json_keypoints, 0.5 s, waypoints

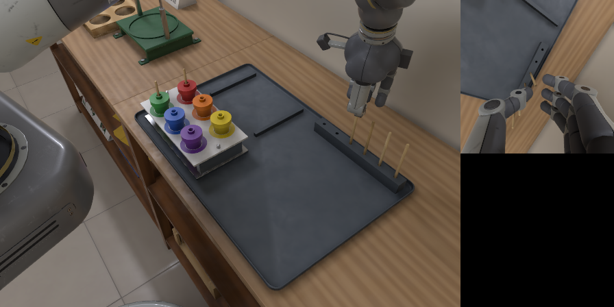R 693 -203 165, 20 3 -98, 97 16 20, 16, tips 0 -21 176, 30 18 178, 0 18 178, -30 18 178. Camera 50 -412 690, 50 47 -73, 63 -77 -6
{"arm": {"points": [669.7, -206.6, 282.9, 676.1, -205.8, 161.8, 710.4, -200.3, 168.8], "thumb": [0.0, -20.5, 176.2], "index": [30.3, 18.3, 178.0], "middle": [0.0, 18.3, 178.4], "ring": [-30.3, 18.1, 177.9]}}

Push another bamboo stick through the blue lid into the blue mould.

{"arm": {"points": [667.8, -199.5, 251.2, 674.1, -199.0, 130.1, 708.7, -193.4, 137.2], "thumb": [0.0, -20.4, 176.1], "index": [30.3, 17.7, 177.9], "middle": [0.0, 18.4, 178.4], "ring": [-30.3, 17.7, 177.8]}}
